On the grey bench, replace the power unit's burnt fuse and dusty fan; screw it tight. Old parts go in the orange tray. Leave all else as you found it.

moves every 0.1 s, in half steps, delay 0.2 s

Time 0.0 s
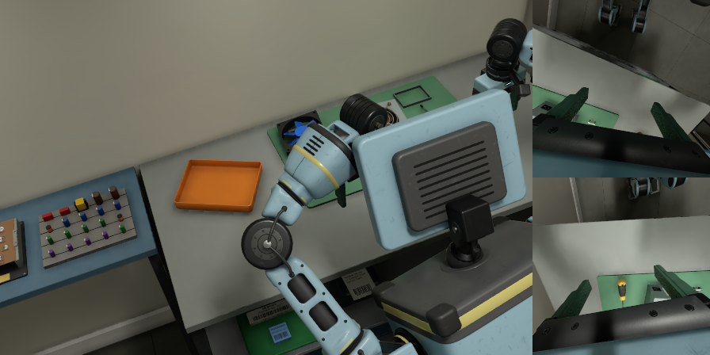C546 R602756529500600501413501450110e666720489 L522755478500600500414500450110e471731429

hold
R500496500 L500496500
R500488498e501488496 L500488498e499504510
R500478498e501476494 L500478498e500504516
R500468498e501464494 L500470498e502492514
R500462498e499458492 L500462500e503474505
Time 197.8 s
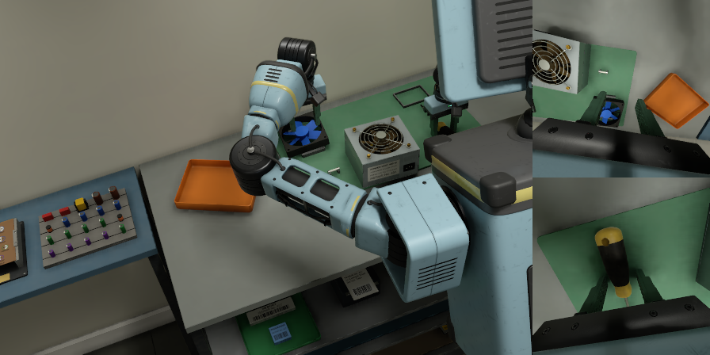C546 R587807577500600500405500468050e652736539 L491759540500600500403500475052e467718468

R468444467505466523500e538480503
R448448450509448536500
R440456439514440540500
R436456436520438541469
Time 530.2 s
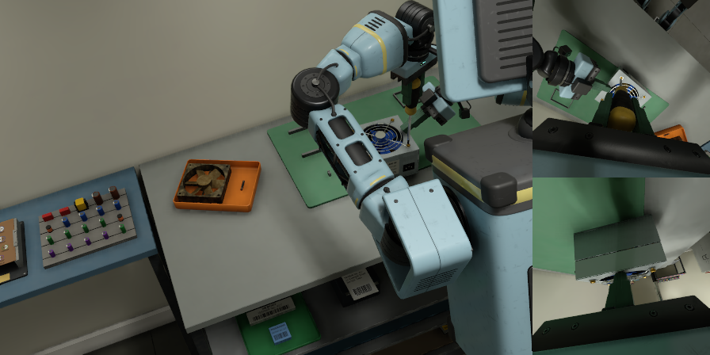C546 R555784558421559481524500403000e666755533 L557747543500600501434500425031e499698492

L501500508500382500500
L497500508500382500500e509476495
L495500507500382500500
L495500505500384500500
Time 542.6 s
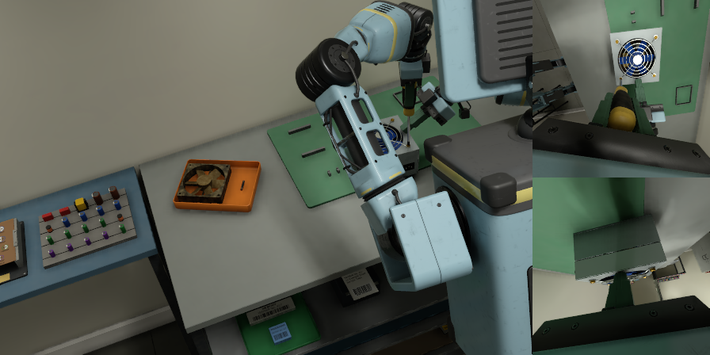C546 R555784558421559481524500403000e666755533 L554748543500600500504500600031e507677485

L499508506500602500500
L501508506500604500500
L501508506500606500500e492524511
L501508506500608500500
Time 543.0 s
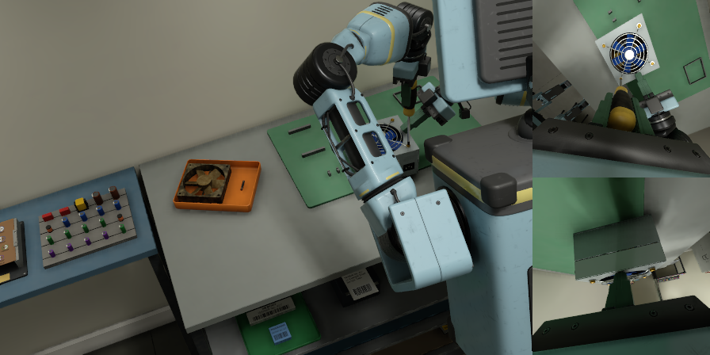C546 R555784558421559481524500403000e666755533 L554748544500600500551500586031e505681487

L501506504500606500500
L503506505502606500500
L504506503502606500500
L502506502500608500500
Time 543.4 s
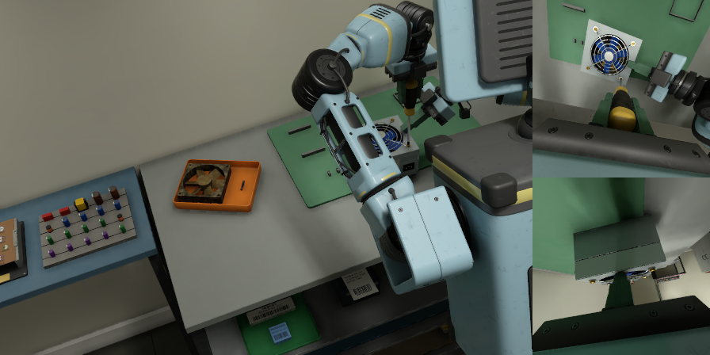C546 R555784558421559481524500403000e666755533 L555748545500600500597500526031e503686489

L502506502500608500500e493520505
L502506500500600500500
L500506500502564500500
hold
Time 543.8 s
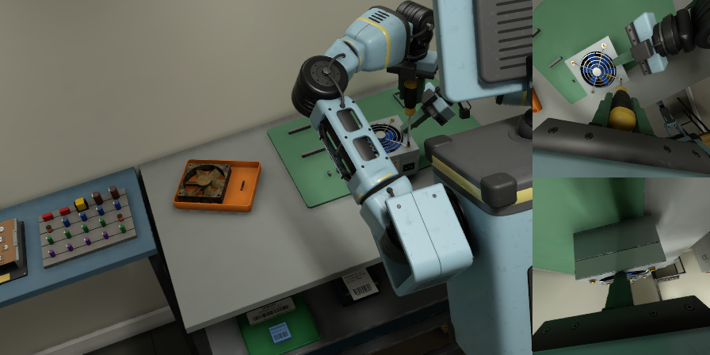C546 R555784558421559481524500403000e666755533 L556748545500600500581500442031e502691491

L497506504
hold
hold
L500506502500550500500
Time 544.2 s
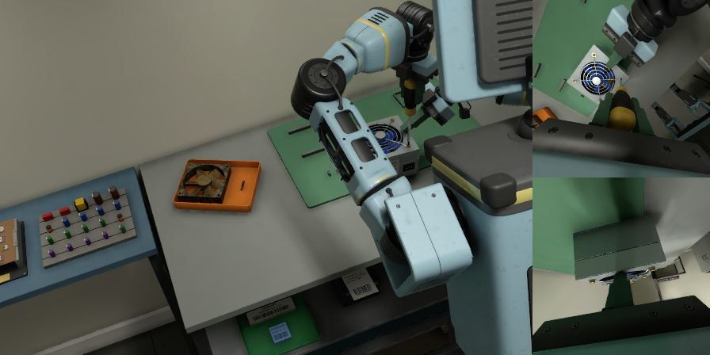C546 R555784558421559481524500403000e666755533 L557748544500600500570500428031e501692491

L500506500502598500500e495516505
L500506498502618500500
L498506498502618500500
L498506498500618500500
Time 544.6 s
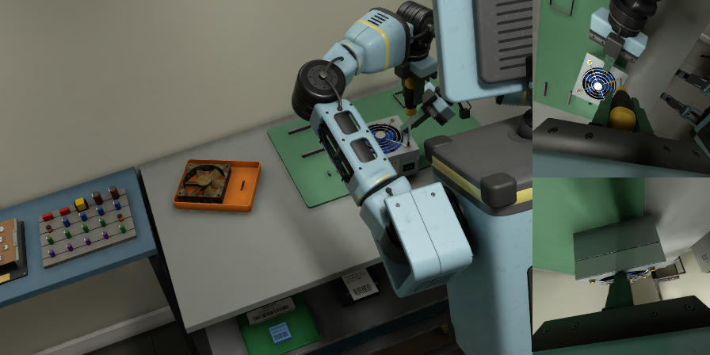C546 R555784558422559481524500403000e666755533 L557748544500600500541500409031e501693492

L496506497500618500500e492514501
L496506497502618500500
L496506499502610500500
L496506501500570500500
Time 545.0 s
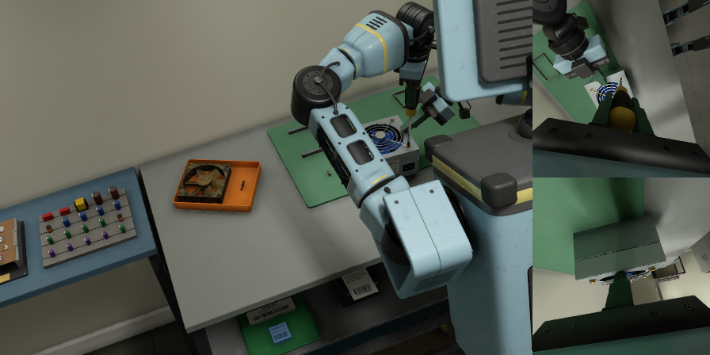C546 R555784558421559481524500403000e666755533 L557748543500600500456500410031e500697492

L497506504500526500500
L498506502500506500500
hold
hold
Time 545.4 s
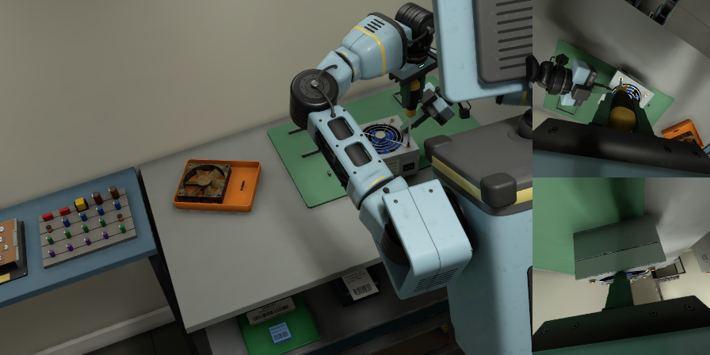C546 R555784558421559481524500403000e666755533 L557748542500600500417500444031e499699492

hold
L497500504
L499496504500494500500
L499496504500454500500
L501496504500414500500
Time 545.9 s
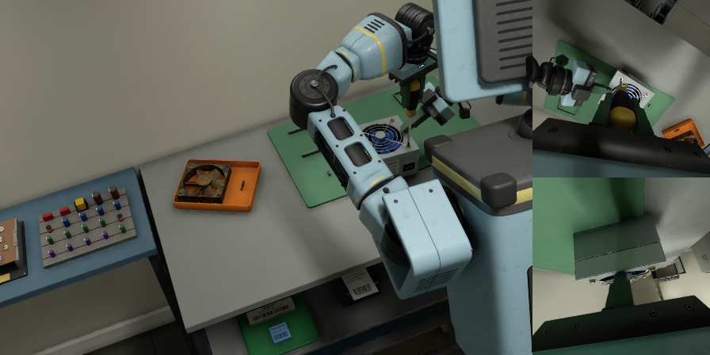C546 R555784558421559481524500403000e666755533 L556748542500600500417500444031e499699492

L501498506500394500500e506480499
L503500507500390500500
L501500506500390500500
L499502506500392500500e505482495
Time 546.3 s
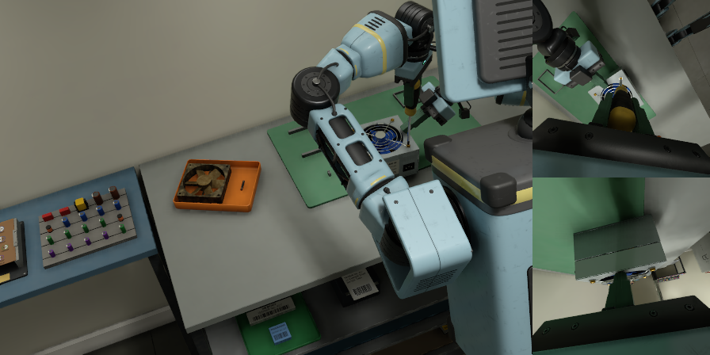C546 R555784558421559481524500403000e666755533 L557747543500600500457500410031e499697492

L497500508500392500500
L497500508500390500500
L495500505500390500500e509476495
L495500505500390500500
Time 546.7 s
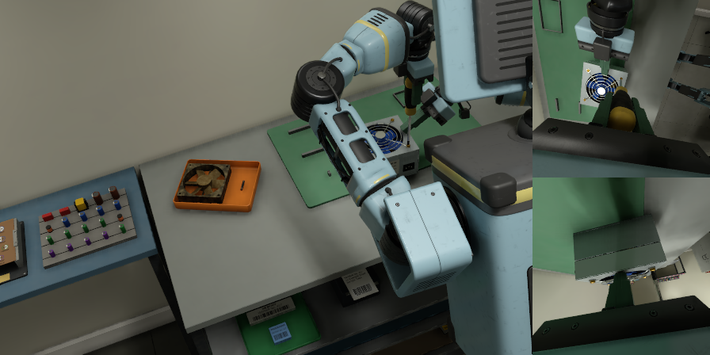C546 R555784558421559481524500403000e666755533 L557747544500600500537500407031e501693491

L495500503500390500500
L496502501500390500500
L494500501498390500500
L494500501498392500500e507476491
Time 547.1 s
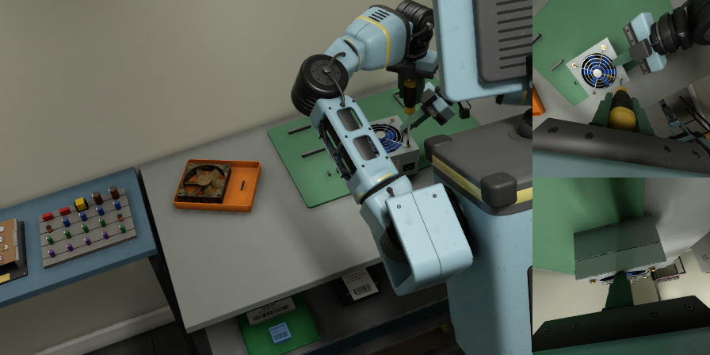C546 R555784558421559481524500403000e666755533 L556747545500600501593500464031e502689490

L494500501500392500500
L496502499500400502500
L498506498500436502500
L498510502500484500500
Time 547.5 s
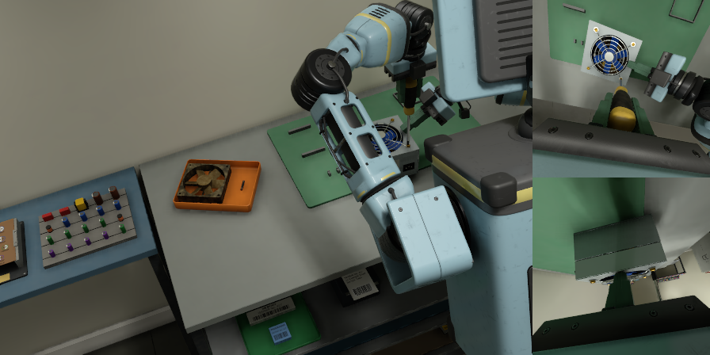C546 R555784558421559481524500403000e666755533 L555747545500600500590500544031e503684488

L499510504500544500500
L501506504500592502500
L503506505500614502500e497522510
L503506505500618500500
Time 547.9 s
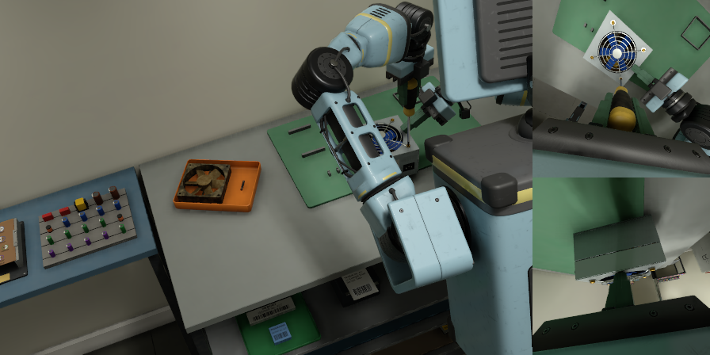C546 R555784558421559481524500403000e666755533 L555748544500600500583500556031e503684488

L502506502500618500500
L502506500502618500500
L502506500502620500500e493518505
L502506500500612500500
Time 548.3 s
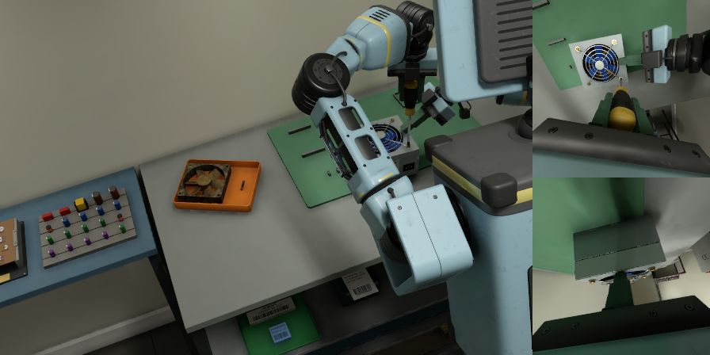C546 R555784558421559481524500403000e666755533 L556748545500600500597500475031e502689490

L500506502500568502500
L500506502500526500500
hold
hold
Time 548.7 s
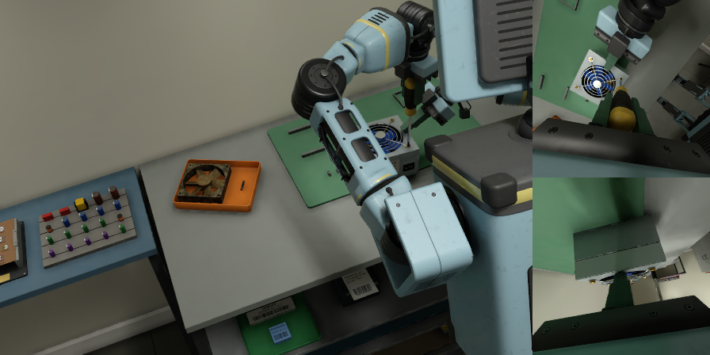C546 R555784558421559481524500403000e666755533 L557748544500600500556500417031e501692491

L500506500502550500500
L500506498502598500500
L498506498500616500500
L498506498500616500500e492516503
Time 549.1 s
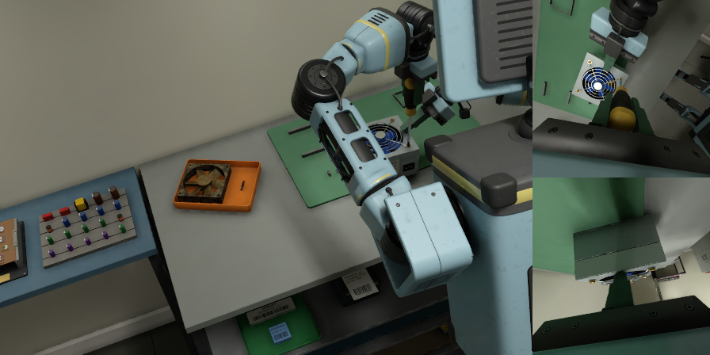C546 R555784558421559481524500403000e666755533 L557748544500600500542500409031e501693492

L496506497500620500500
L496506497502618500500
L494506499502618500500
L494506499500610500500e494514501
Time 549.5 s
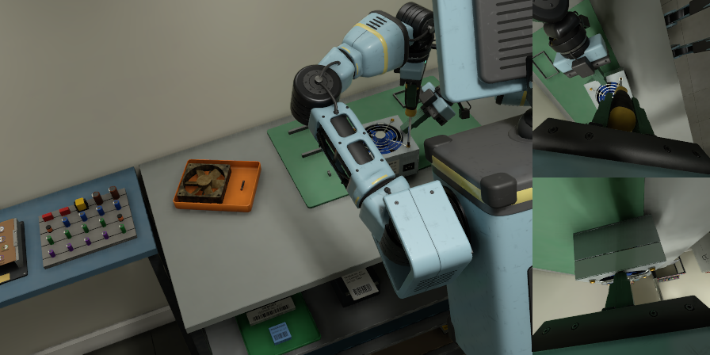C546 R555784558421559481524500403000e666755533 L557748543500600500458500409031e500697492

L496506501500570500500
hold
L500506502500506502500
hold
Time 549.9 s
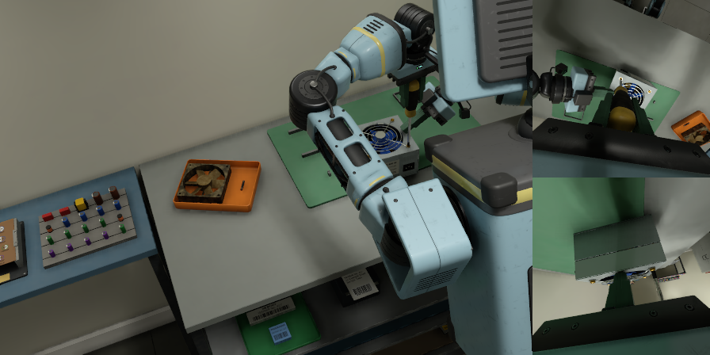C546 R555784558422559481524500403000e666754533 L556748542500600500409500459031e498699492

L497506504500502500500
hold
hold
L498500502
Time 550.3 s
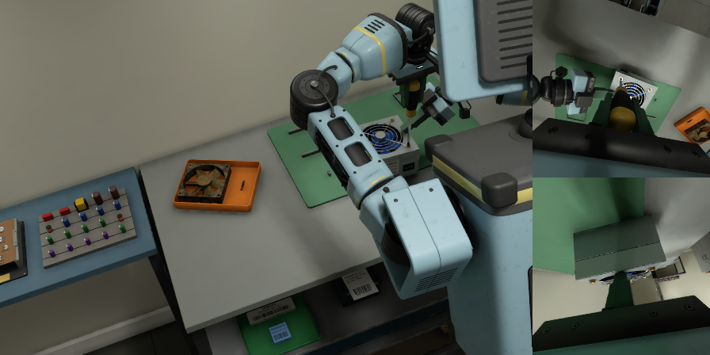C546 R555784558421559481524500403000e666755533 L556748542500600500408500461031e498700492

L498496502500494500500
L499496504500456500500
L503496505500414500500
L503498507500394500500
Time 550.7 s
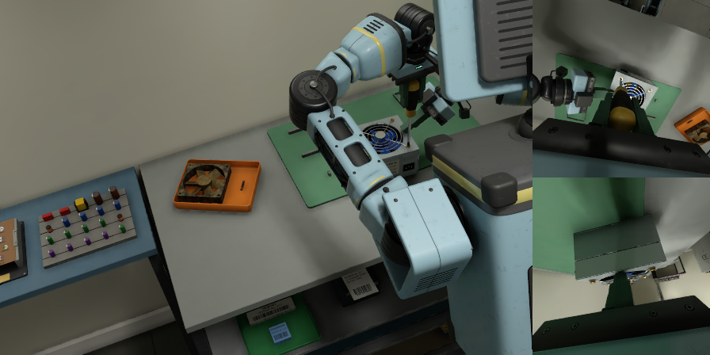C546 R555784558421559481524500403000e666755533 L556748542500600500409500460031e498699492

L503500507500392500500e507478497
L501500506500390500500
L499500506500390500500
L499500506500390500500
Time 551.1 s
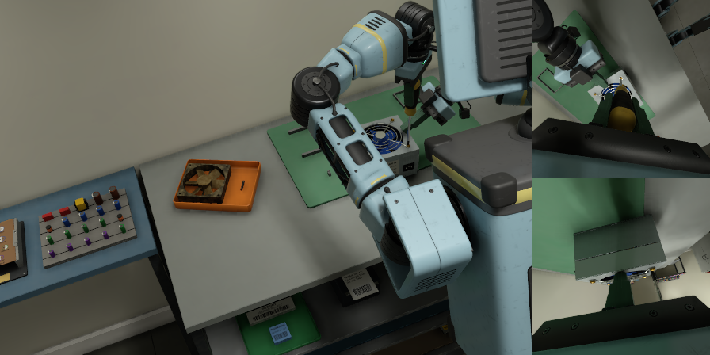C546 R555784558421559481524500403000e666755533 L557747543500600500458500409031e499696492

L499500506500390500500e508482497
L497500508500390500500
L495500505500392500500
L495500505500390500500e507476493
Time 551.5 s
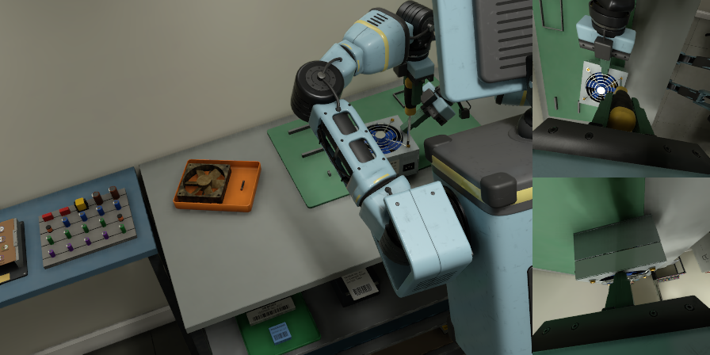C546 R555784558421559481524500403000e666755533 L557747544500600500539500408031e501693491

L495502503500390500500
L493500503500390500500
L494500501500390500500
L494500499498390502500e509478493
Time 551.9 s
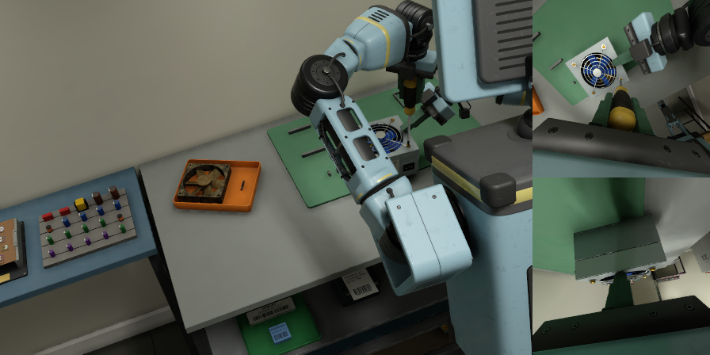C546 R555784558422559481524500403000e666755533 L556747545500600501594500466031e502689490

L496502499498398502500
L498506502500438500500
L498510502500484500500
L500508502500538500500
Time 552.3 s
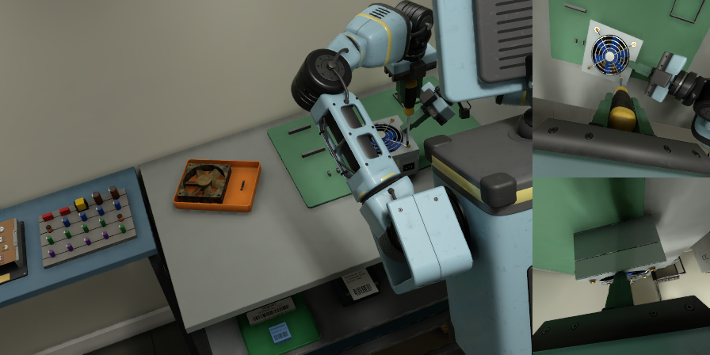C546 R555784558422559481524500403000e666755533 L555748545500600500587500549031e503684488

L501506504500580502500e497514506
L501506504500598502500
L502506502502602500500
L502506500502604500500
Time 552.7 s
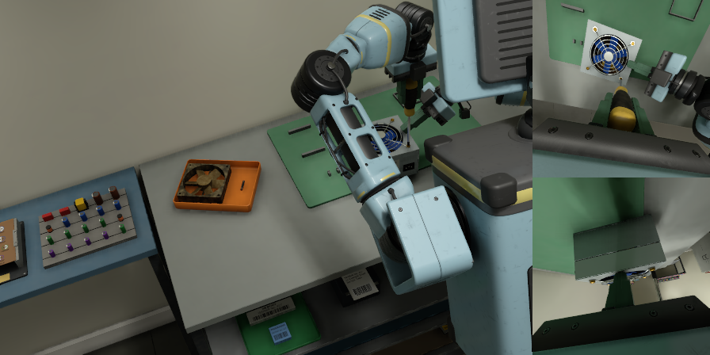C546 R555784558422559481524500403000e666755533 L555748545500600500599500517031e503687490

L502506500502604502500e495518505
L502506502500604502500
L502506502500598502500
L500506502502564500500
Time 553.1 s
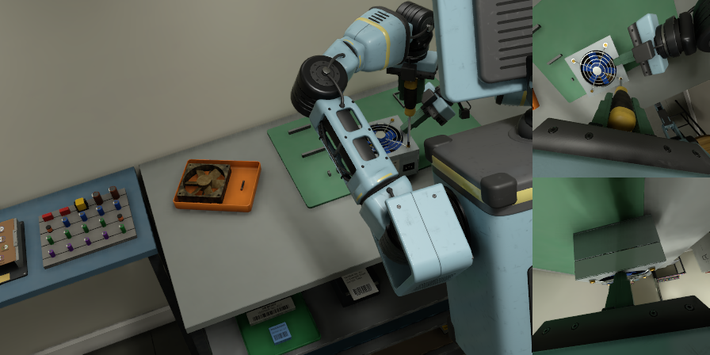C546 R555784558421559481524500403000e666755533 L556748544500600500584500446031e502691491

L498506502502528500500
hold
hold
R512486504 L497492504
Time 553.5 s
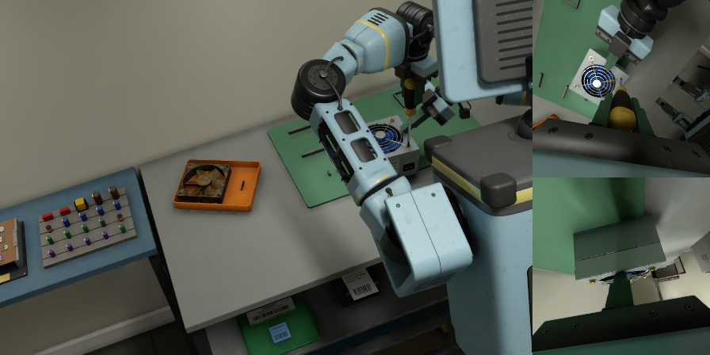C546 R555784558421559481524500403000e666755533 L557748544500600500560500420031e501693491

R523454507497502495500 L497478504
R527420510481514491500 L500462502
R529412506462530486500 L500452500e505474491
R520430503440546479500 L501476496e507480495
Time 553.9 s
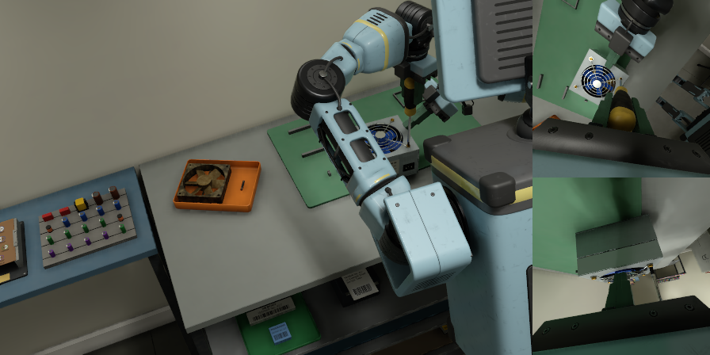C546 R558780559422560480524499403000e668753534 L556748545500600499559499419031e501693491

R509456505423558473540 L498498500500502500500e502496500
R503466508415564470540 L497504508503522492500e482512495
R503466507414566468540 L495502509508544485500e467522491
R503462505416566468536e493456509 L490500511515558480500e455528488
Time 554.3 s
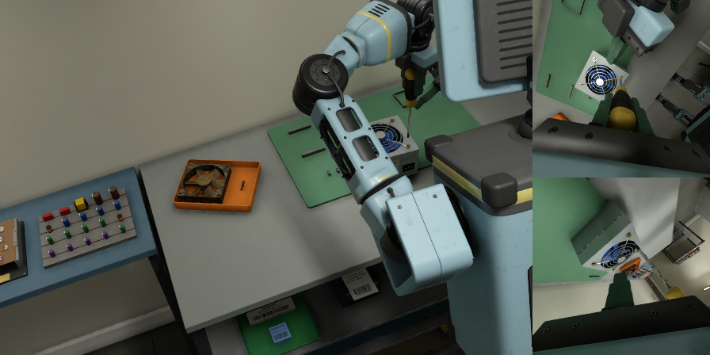C546 R562764560425563479483450415012e670740537 L557741545500600501555501417031e501690490

R506464503416568466500e493454507 L490502511519566478500e450536485
R505462505418570466500e493456507 L490506513523570479500e452540483
R505468507418570464500e491460507 L490512515527570482500e454544483
R505466507420570464500e489458505 L490512515531570484500e454546483
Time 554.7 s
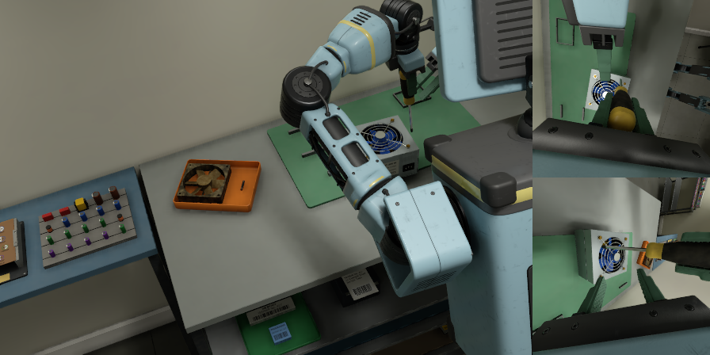C546 R563756561428565475439424478055e669731539 L555742547517598509514507401031e491697487

R503462505422570463500e490456503 L490512515534568485500e460546482
R503464505422570463500e488456502 L492514515538566487500
R505466505425570461500 L492518515540564488500
R503468505438560467500 L492518517544562490500
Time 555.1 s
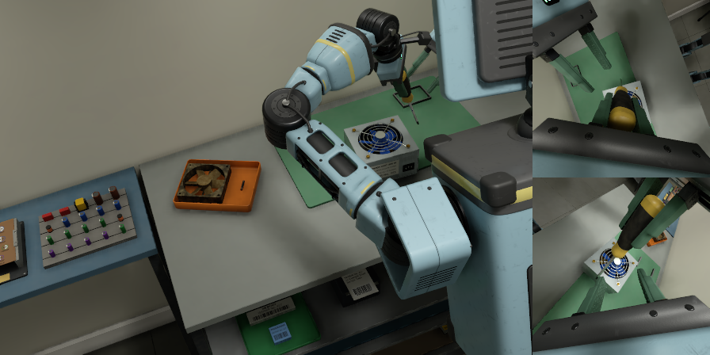C546 R564748562432567471430453554055e666721539 L553745550536591518466531411031e482707483

R504478503451548473500 L492522517546560492500
R502488502472528486500 L494520515543550494500
L496516512535538495500
L499510506521522497500
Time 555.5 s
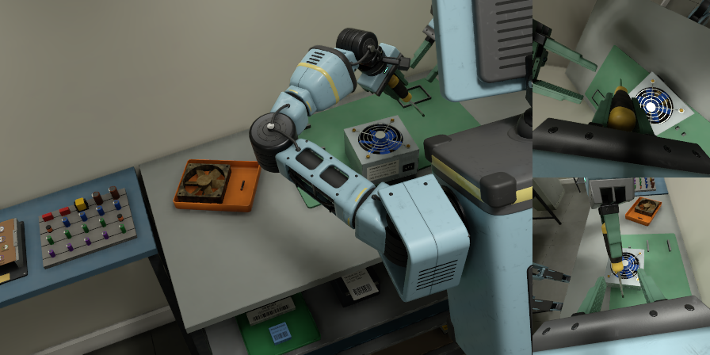C546 R565742563435569469455498589055e665716539 L551749554553581526436558449031e476719479

hold
hold
hold
hold
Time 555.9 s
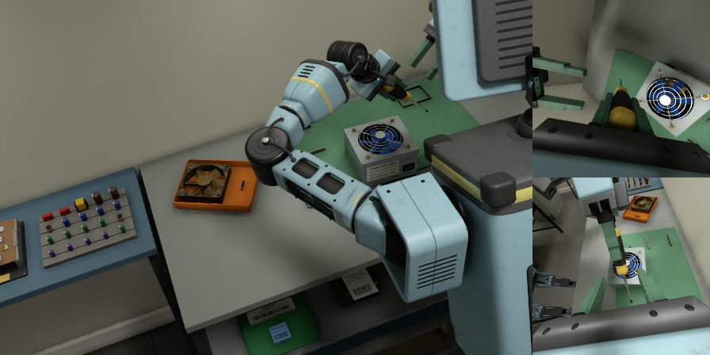C546 R565742563434569469457500590055e665716539 L551751555558576529431564466031e475722478

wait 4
L500498498
hold
hold
hold
R487514492502498500500
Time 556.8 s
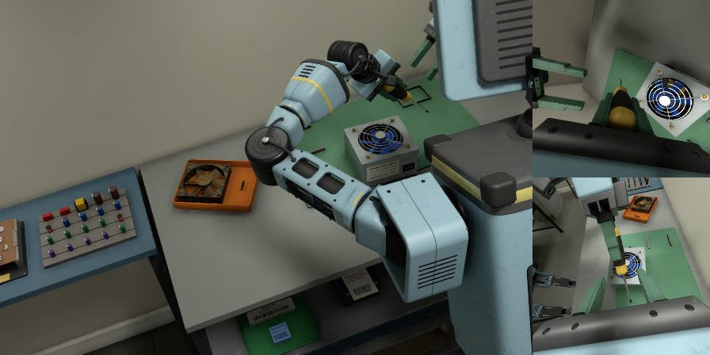C546 R565742563434569469457500590055e665716539 L551751555558577528431564466031e475722478

R472528484
R464536481502498500500 L500500500
R466534481502498500500
R470530484502498500500
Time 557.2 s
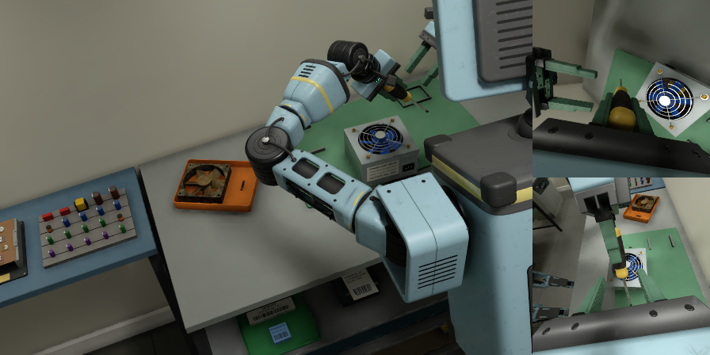C546 R561746561435569469455499590055e663717540 L551751555558577528431564466031e475722478

R474526486e482504501
R477526489
R479522491
R487514494
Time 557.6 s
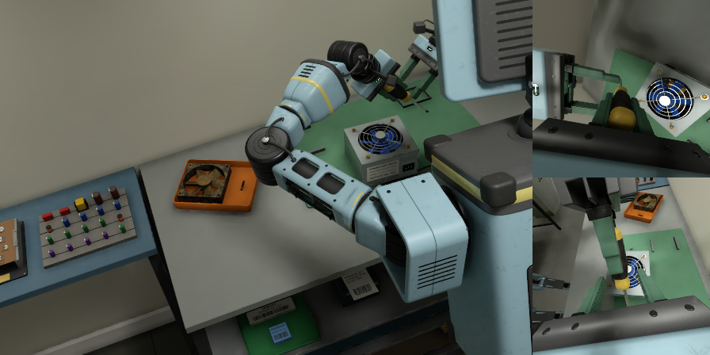C546 R555753558435569468454498589055e659720540 L551751555558577528431564466031e475722478

hold
hold
R502498500500500500460
R500500500500500500460
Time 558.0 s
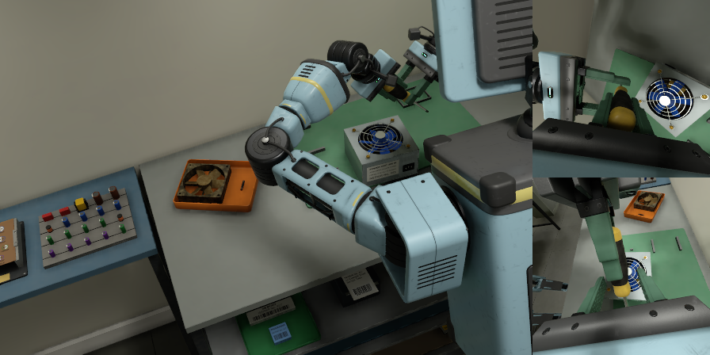C546 R552755557435569468454498589055e657721540 L551751555558577528431564466031e475722478

R500500500500500500460
R500500500500500500469 L502500498500502500500
L502498498
hold
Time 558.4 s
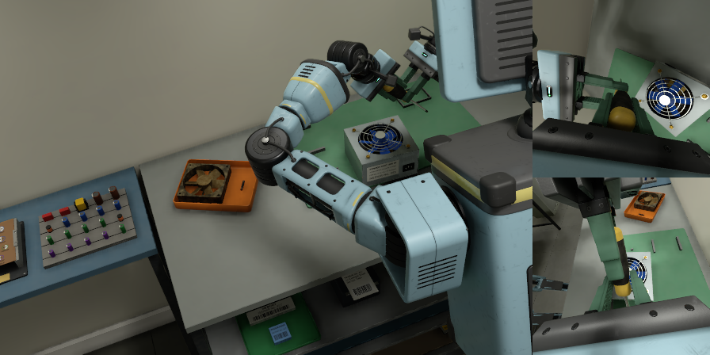C546 R552755557435569468454498589030e657721540 L551751555558577529431564466031e475722478

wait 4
L502500498500502500521
hold
hold
hold
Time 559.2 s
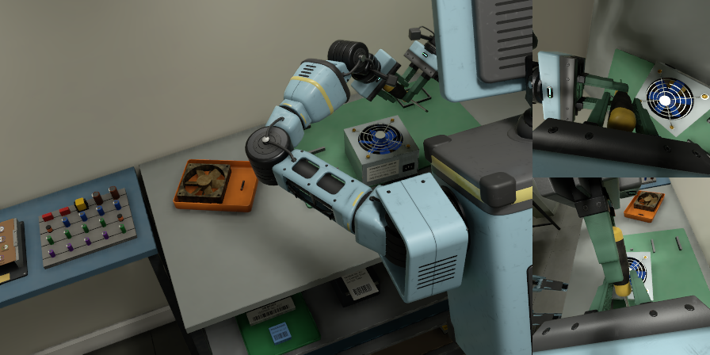C546 R552755557435569468454498589030e657721540 L551751555558577528431564467051e475722478

L492492497
L481478491
L472462484
L464452481e481474475
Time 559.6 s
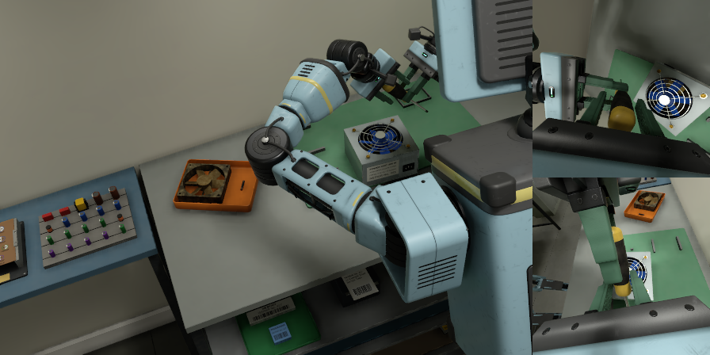C546 R552755557435569468454498589030e657721540 L550749554558577528431564467052e475721478

L464452481
L470460484
L481476489
L493488495
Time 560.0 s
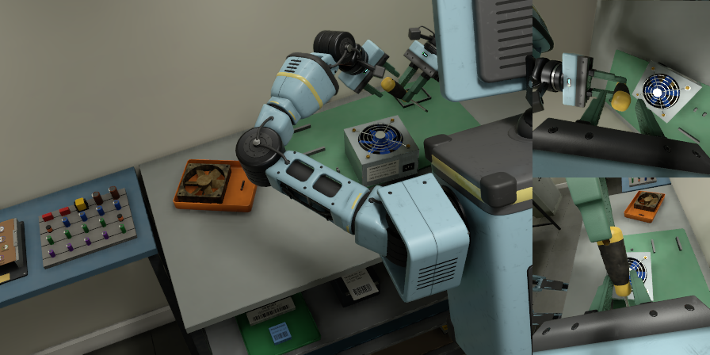C546 R552755557435569468454498589030e657721540 L542739550558577528431564467052e470716472

hold
hold
R520510513521484495500 L468514495496502512500
R543524526542464490500 L435530489492506525500
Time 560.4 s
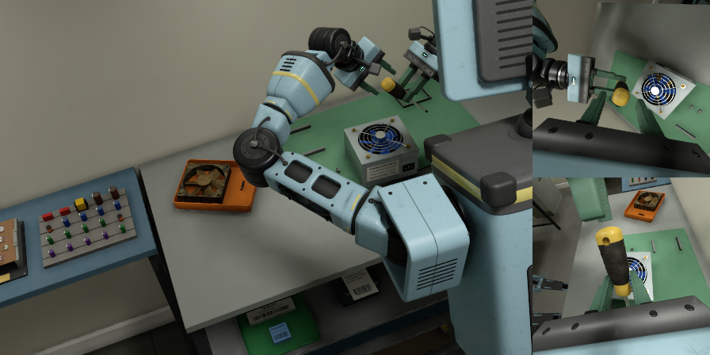C546 R552755557435569468454498589030e657721540 L541737549558577528431564467052e470716471

R558534534553448485500 L411540485489508533500
R565538538557438480500 L399546484488510539500
R569538540556432478500 L394546481486510540500e493484489
R569538540550428475500e494476499 L392546481484510542500
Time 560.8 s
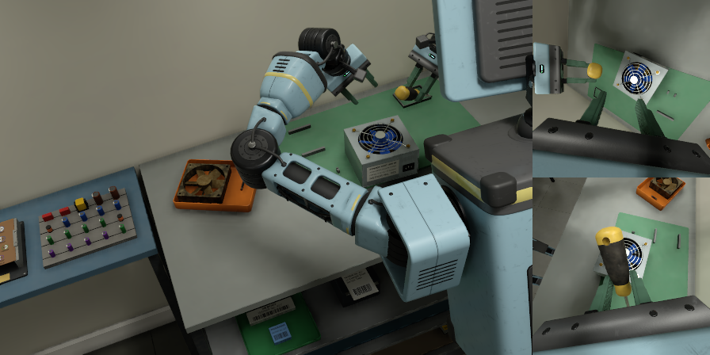C546 R564762563453586477425476562030e657718540 L523745546540590519416544467052e468715469

R571540540543424470500 L392544481484512542500
R569538542537422467500 L395542483484512540500
R561558537529428468500 L409540485485510534500
R552574532522438473500 L429528488488508527500
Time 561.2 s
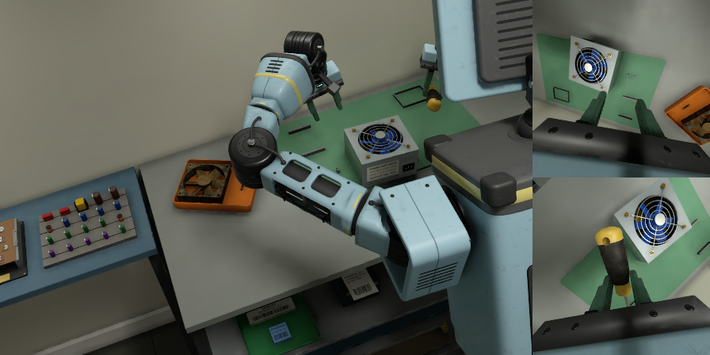C546 R577769571479597489403480511030e656715540 L503754543516598507406517471052e468712468

R537586521515458482500e494526501 L461514492494504515500
R519588511508480489500
R506586503505492497500 L500500500
R500588500
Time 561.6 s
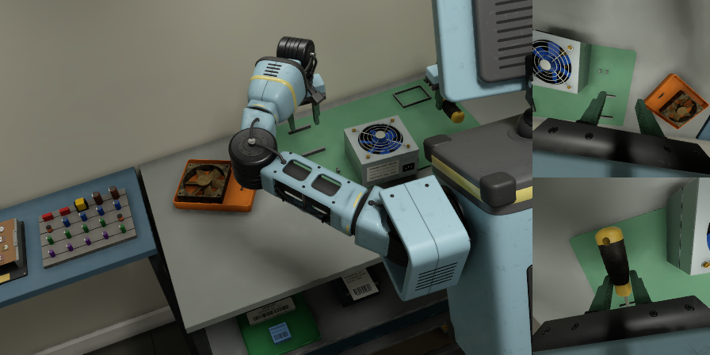C546 R587788577500600499405500470030e653720540 L490758540500600500403500475052e467712467

R500570500
R500552500
R500538500
R500528500e492508499
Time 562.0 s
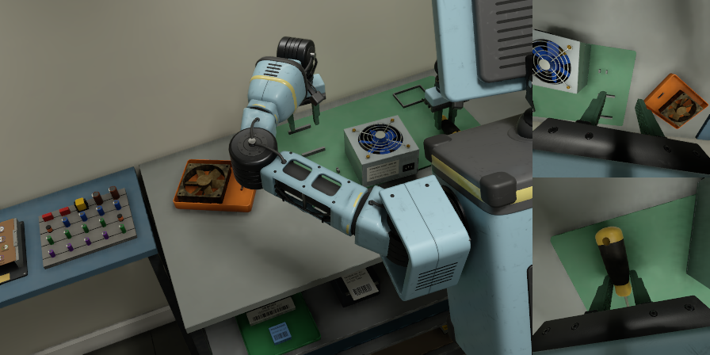C546 R587803577500600500405500469030e652728539 L490759541500600500403500475052e468712467

R500514498e494500501
R498502500500500500500
hold
hold
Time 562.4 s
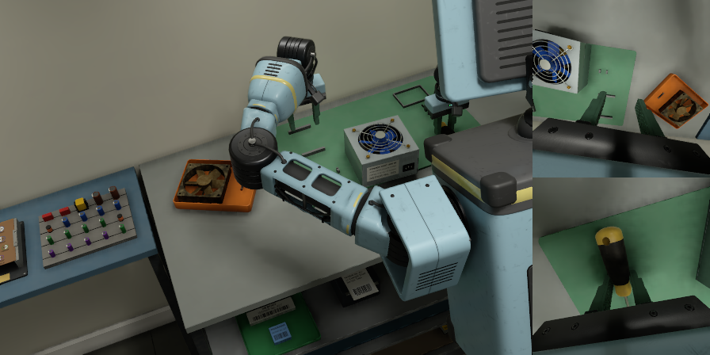C546 R587808577500600500405500469030e651731539 L490759540500600500403500475052e468712467

hold
R500502500
R500504500
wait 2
R500506500500500500520
hold
R500502500
hold
